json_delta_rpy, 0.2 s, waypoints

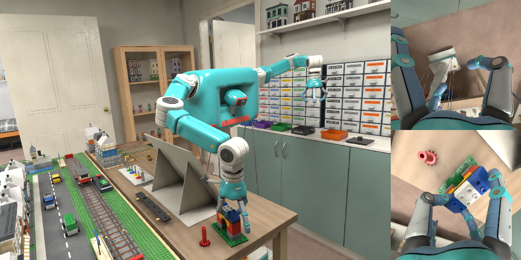R 496 -460 844, -11 4 -99, 24 97 1, 25, tips 0 -19 121, 76 0 122, 0 19 121, -76 0 122. L 329 402 1083, 1 1 -100, 89 46 2, 54, tips 0 33 114, 96 0 108, 0 -34 114, -96 0 109. Base. Camera 966 -946 1269, -77 60 -22, 63 78 -8

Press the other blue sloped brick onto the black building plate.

{"right": {"position": {"x": -0.7, "y": 0.1, "z": -11.7}, "rotation": {"roll": 0.1, "pitch": 0.3, "yaw": 0.1}, "grip": 0.08, "thumb": {"thumb_x": 0.0, "thumb_y": 20.6, "thumb_z": -11.7}, "index": {"index_x": 0.8, "index_y": 0.0, "index_z": -0.4}, "middle": {"middle_x": 0.0, "middle_y": -29.5, "middle_z": -18.6}, "ring": {"ring_x": 0.4, "ring_y": 0.0, "ring_z": 0.2}}, "left": {"position": {"x": 1.8, "y": -1.1, "z": 0.1}, "rotation": {"roll": 0.1, "pitch": 0.1, "yaw": 0.0}, "thumb": {"thumb_x": 0.0, "thumb_y": -0.1, "thumb_z": 0.0}, "index": {"index_x": -0.4, "index_y": 0.0, "index_z": 0.2}, "middle": {"middle_x": 0.0, "middle_y": 0.3, "middle_z": -0.1}, "ring": {"ring_x": 0.4, "ring_y": 0.0, "ring_z": 0.8}}}
